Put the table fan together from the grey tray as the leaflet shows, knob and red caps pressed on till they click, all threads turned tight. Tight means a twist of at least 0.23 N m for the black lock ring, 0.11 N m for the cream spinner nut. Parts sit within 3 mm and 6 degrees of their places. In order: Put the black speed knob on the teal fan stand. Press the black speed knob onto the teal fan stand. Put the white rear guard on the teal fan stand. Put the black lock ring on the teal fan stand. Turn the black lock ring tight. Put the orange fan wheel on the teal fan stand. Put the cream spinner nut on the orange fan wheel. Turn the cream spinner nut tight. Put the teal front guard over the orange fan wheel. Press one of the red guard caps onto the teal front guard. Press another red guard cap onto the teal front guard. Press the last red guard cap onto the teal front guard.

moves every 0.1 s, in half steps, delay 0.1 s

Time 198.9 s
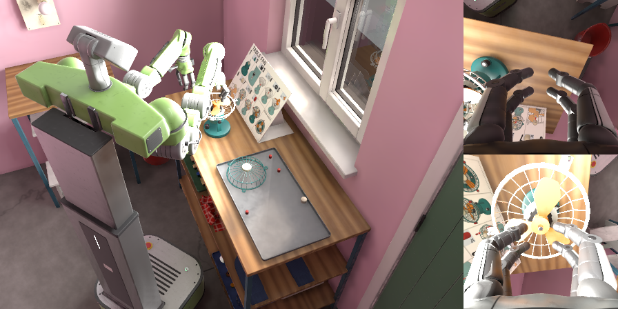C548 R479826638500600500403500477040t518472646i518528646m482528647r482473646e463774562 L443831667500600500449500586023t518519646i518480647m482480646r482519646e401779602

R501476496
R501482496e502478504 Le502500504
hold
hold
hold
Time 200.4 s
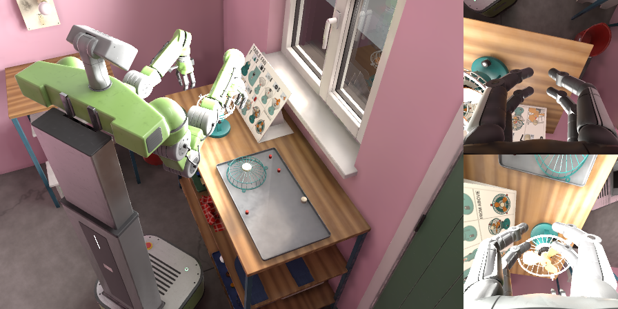C548 R505819605500600501423501437038t518473647i518526646m482527646r482474646e471775537 L443831667500600500449500586023t518519646i518480647m482480646r482519646e401779602

R574544403496462499500e520538446 Le502496504
R574544403498462499500e516540448
R574544403498462499500
R573542404498462499500
R573544404498462499500
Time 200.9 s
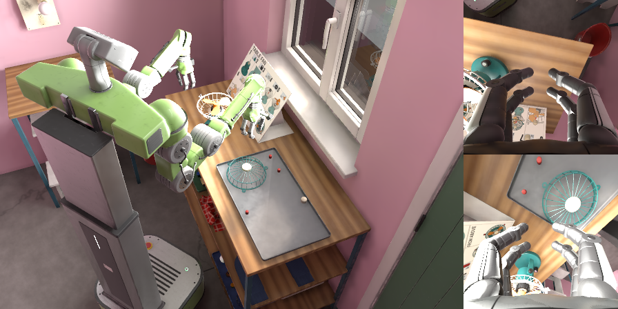C548 R525831579500600501450501413038t518473647i518526646m482527646r482474646e475783521 L443830667500600500449500586023t518519646i518480647m482480646r482519646e401779602

R571544406498462499500
R573544404498462499500
R573542404498462499500
R571542406498464499500
R571542406500464500500
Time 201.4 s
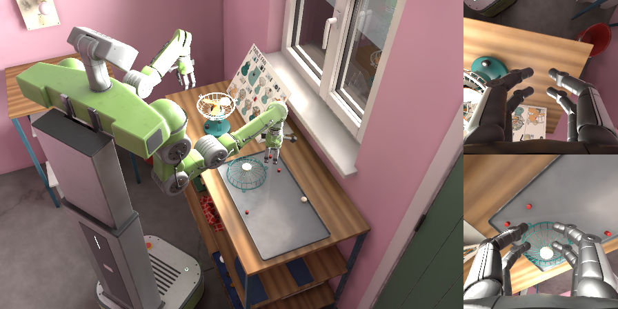C548 R546843553500600500484500401038t518473647i518527646m482527646r482474646e481787511 L443831667500600500449500586023t518519646i518480647m482480646r482519646e401779602

R571542406500462500500
R570540408499462497500
R569540409499464497500
R561534421499468497500
R550528435499474497500
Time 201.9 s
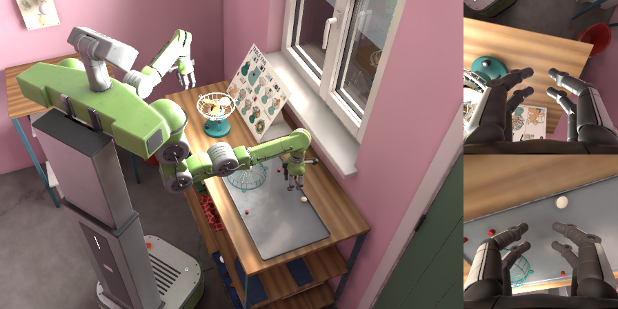C548 R565854528499600500519500402038t518473647i518527646m482527646r482474646e492788504 L443830667500600500449500586023t518519646i518480647m482480646r482519646e401779602

R534520453499482497500
R519510472499488497500
R507502486
R501500496
hold
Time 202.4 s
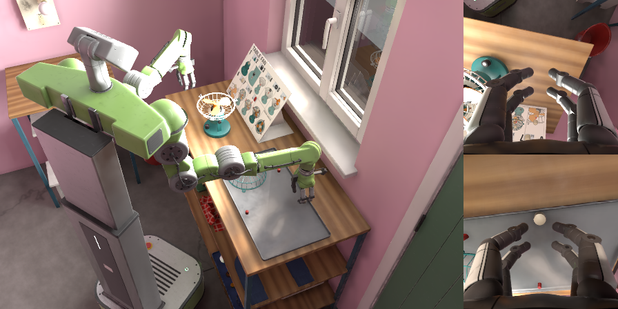C548 R571858521500600500528500404038t518473647i518527646m482527646r482474646e496788502 L443831667500600500449500586023t518519646i518480647m482480646r482519646e401779602

hold
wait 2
R496496502
R495496504
hold
hold
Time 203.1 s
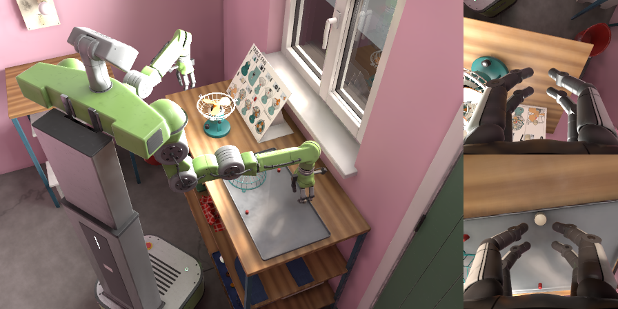C548 R570858521500600500528500404038t518473647i518527646m482527646r482474646e495788502 L443831667500600500449500586023t518519646i518480647m482480646r482519646e402779602

R496510499
R496524499
R498534499
R498536499
R498532499
